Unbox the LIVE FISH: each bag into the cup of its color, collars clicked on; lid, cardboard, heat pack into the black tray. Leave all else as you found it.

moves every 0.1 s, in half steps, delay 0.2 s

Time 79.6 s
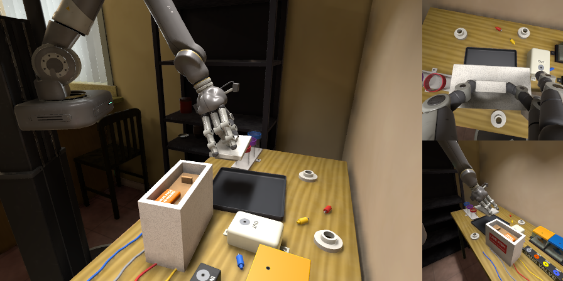C520 R517569441546587485471499404060t500453676i530597676m500537677r470601673e429425465

R498592501e572554439
R500596500e573562436
R502586499e563562440
R499572498
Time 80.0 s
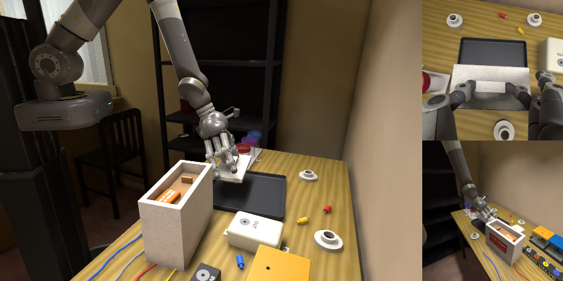C520 R518589443546587485471499404060t500453676i530597676m500536677r470600674e446436456

R499552498t500509499m500491499
R499536498m500492499
R499520498t500508499
Rm500493499
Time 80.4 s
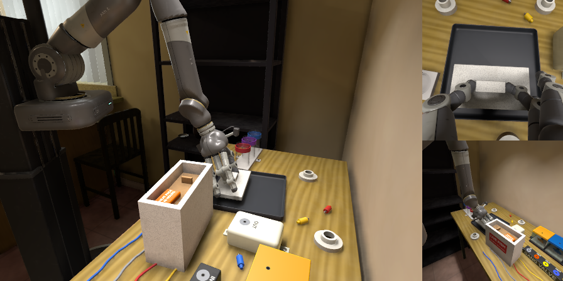C520 R518604442547587485471500404059t500453676i530597676m500536677r470599674e457448447

Rt500507499m500494499
hold
Rt500505499m500496499r500497501
Rt500502500m500498500r500499500
